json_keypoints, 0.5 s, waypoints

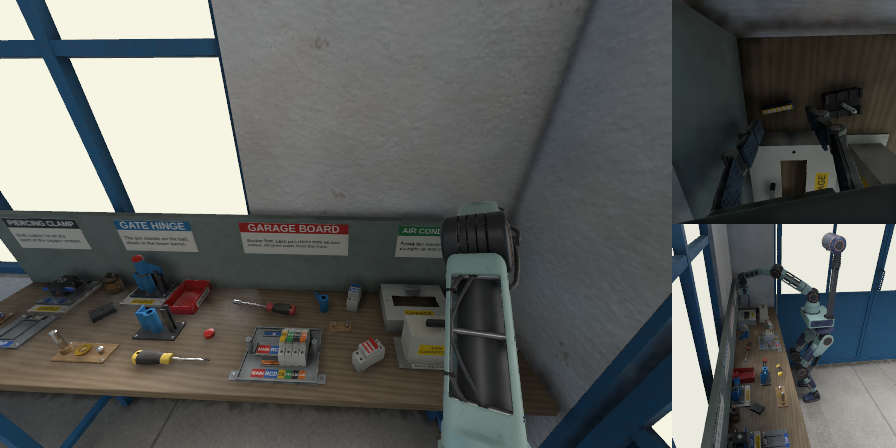R 596 -292 936, 0 0 -100, -98 -18 0, 69. Base. Camera 11 134 1505, 89 -2 -46, -2 -100 0
{"arm": {"points": [596.6, -291.9, 1055.6, 640.1, -284.3, 935.4, 552.6, -300.5, 935.7]}, "base": [0.0, 0.0, 0.000]}

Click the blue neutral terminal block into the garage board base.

{"arm": {"points": [607.7, -298.4, 1007.9, 652.1, -292.7, 888.0, 564.0, -304.8, 887.8]}, "base": [0.0, 0.2, 0.000]}
